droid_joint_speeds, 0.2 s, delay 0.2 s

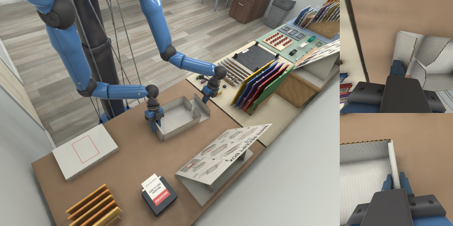R joints -38 -8 101 -31 -86 56, 413 -99 33, 41 -33 -85, -35 -92 18, 23. L joints 8 18 80 12 -103 -27, 527 232 61, -7 -21 -98, -36 -91 22, 0. Torso joints 720. Base. Camera 735 -500 914, -31 50 -81, 80 60 7

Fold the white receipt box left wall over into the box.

[0.00, 0.00, 0.00, 0.00, 0.00, 0.00, 0.78, -0.03, -0.02, -0.12, -0.08, 0.19, 0.00, 1.00, 0.000, 0.000, 0.000, 0.00]
